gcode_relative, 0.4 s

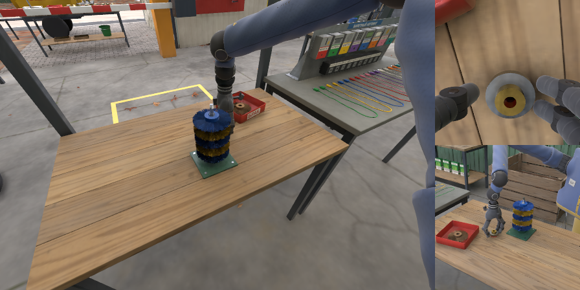R 810 -61 33, 0 -1 -100, -98 -18 0, 63, tips 0 -44 176, 15 42 178, -15 42 178. Camera 140 -7 535, 73 -3 -68, -4 -100 0

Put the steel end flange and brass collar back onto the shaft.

G91 G1 X-0.1 Y0.1 Z-0.3 A0.0 B0.0 C0.0 S51.7
M100 (thumb) 0.0 6.4 0.0
M100 (index) 0.0 -6.4 0.0
M100 (middle) 0.0 -6.4 0.0
